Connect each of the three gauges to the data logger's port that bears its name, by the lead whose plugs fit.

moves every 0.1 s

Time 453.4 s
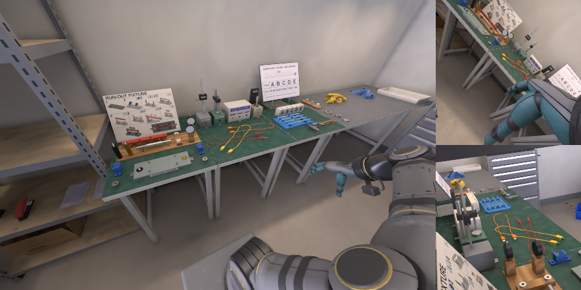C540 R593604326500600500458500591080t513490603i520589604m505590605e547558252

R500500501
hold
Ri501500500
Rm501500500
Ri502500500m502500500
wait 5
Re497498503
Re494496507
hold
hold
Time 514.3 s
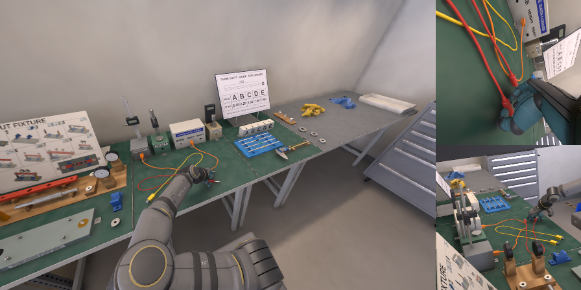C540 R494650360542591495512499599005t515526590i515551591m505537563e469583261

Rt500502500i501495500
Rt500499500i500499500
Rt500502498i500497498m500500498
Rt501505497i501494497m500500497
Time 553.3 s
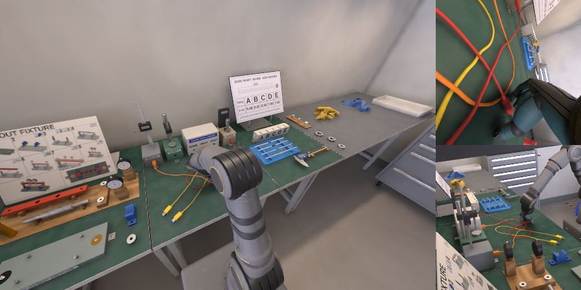C540 R510650354526591467579499562019t513514590i515554591m505537562e510558298

Ri500496501
Ri500496501
R499500500i501496500
Ri501495500
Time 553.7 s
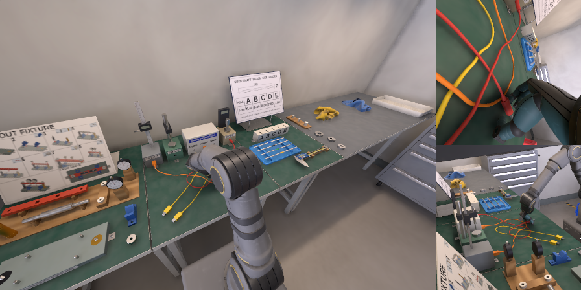C540 R510650354526591467579499562017t513513591i515550592m506537562e510558298

Ri501495500
R500500500i500496500
Ri500496500
R500498500t500502500i500499500
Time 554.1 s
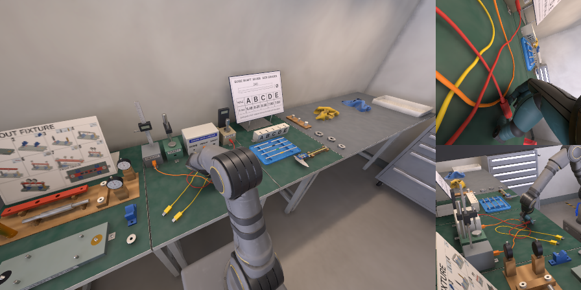C540 R509650354526591467579500562015t513513591i516545591m506537562e510558298

R501488500t500505499i500497498m500500499
R501477500t500508499i501495497m500500497
R500466501t500509498i501494496
R499462502500498500500t501501501i500500502m500500502
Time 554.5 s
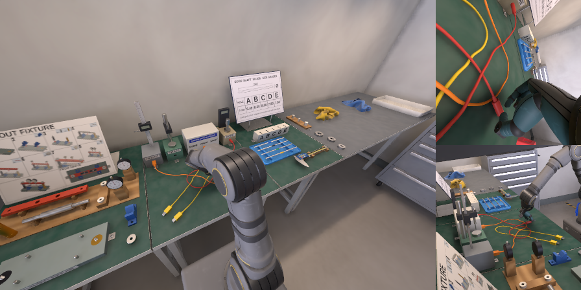C540 R510644354526591467578500562005t513520590i517541589m506537560e512557295

R494464506500489500500t501504501i499501503
R490470510499478500500t501504501
R486480513499470500500
R485489515500466500500t500505500
